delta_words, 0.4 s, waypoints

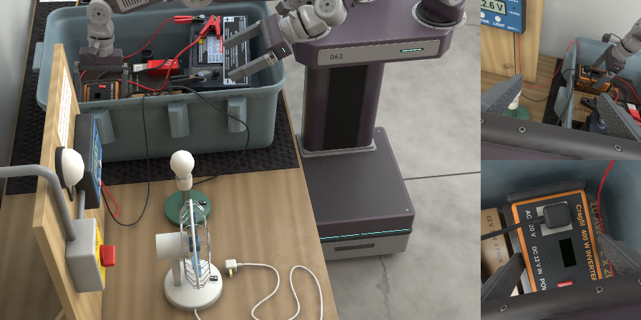R -409 1268 1447, -12 96 -24, -98 -15 -11, 110. L -39 1034 1317, -89 45 -11, -13 0 99, 110. Camera 2036, -1 72 69, 100 2 0

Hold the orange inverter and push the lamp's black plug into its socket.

R right 2 up 16 away 4 tipaway 0 L right 0 cw 1
